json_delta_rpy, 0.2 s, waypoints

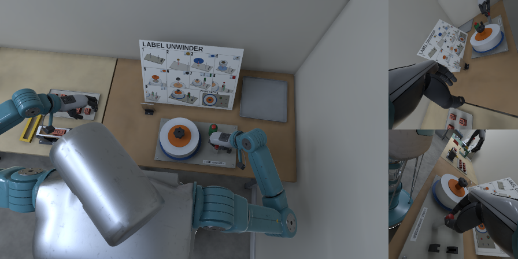R 298 -259 106, 0 -1 -100, 35 94 -1, 2, tips 17 36 123, 16 61 125, 6 45 63. L 356 257 203, 0 1 -100, -67 75 0, 43, tips 15 -18 124, 21 -76 126, 4 -75 126. Base. Camera 34 -185 1077, 32 3 -95, 10 -100 0

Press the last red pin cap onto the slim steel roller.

{"right": {"position": {"x": 0.2, "y": 0.2, "z": -9.5}, "grip": 0.00, "thumb": {"thumb_x": 2.7, "thumb_y": 27.7, "thumb_z": -13.0}, "index": {"index_x": 5.8, "index_y": -29.0, "index_z": -14.2}, "middle": {"middle_x": -0.1, "middle_y": -0.9, "middle_z": 0.1}}, "left": {"rotation": {"roll": -0.1, "pitch": 0.1, "yaw": -0.7}, "grip": 0.44, "thumb": {"thumb_x": 0.1, "thumb_y": 0.0, "thumb_z": 0.0}, "index": {"index_x": 0.7, "index_y": 1.5, "index_z": 0.0}, "middle": {"middle_x": 0.0, "middle_y": -0.1, "middle_z": 0.0}}, "base": {"forward": -0.1, "left": 0.1, "turn_left": 0.0}}
